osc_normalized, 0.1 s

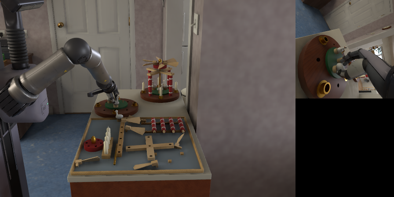R 386 238 62, 25 23 -94, -3 97 23, 21, tips 12 22 104, 20 55 105, 5 56 105, -8 35 51. Base. Camera 516 -1157 598, 2 94 -35, 100 -3 -1

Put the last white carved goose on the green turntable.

[0.008, -0.062, 0.071, -0.078, 0.033, 0.014, 0.19, 0.000, -0.013, 0.000, 0.000, 0.022, 0.000, 0.000, 0.019, 0.000, 0.000, 0.000, 0.000, 0.000, 0.000, 0.000]
